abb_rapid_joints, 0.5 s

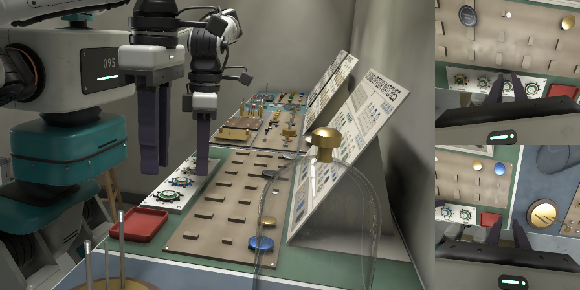R joints 125 60 -104 103 -69 103 -142, 419 -317 143, 0 0 -100, 8 -100 0, 29. L joints 110 5 -100 91 110 -82 104, 396 -44 47, -1 0 -100, 35 -94 0, 23. Torso joints 268. Base. Camera 675 -837 332, -29 92 -27, 95 31 4
T_ROB_R: MoveAbsJ [125.5,60.2,-104.2,102.7,-69.4,102.5,-142.1], vmax, fine, tool0;
T_ROB_R: g_MoveTo 29.3;
T_ROB_L: MoveAbsJ [110.2,5.2,-99.7,91.3,110.4,-82.4,103.5], vmax, fine, tool0;
T_ROB_L: g_MoveTo 23.4;
Set_torso [268.0];
Set_base [0.0,0.0,0.0];

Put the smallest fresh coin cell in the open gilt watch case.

T_ROB_L: MoveAbsJ [109.9,4.0,-103.2,79.3,112.0,-82.7,111.6], vmax, fine, tool0;
Set_base [0.1,-0.1,0.0];
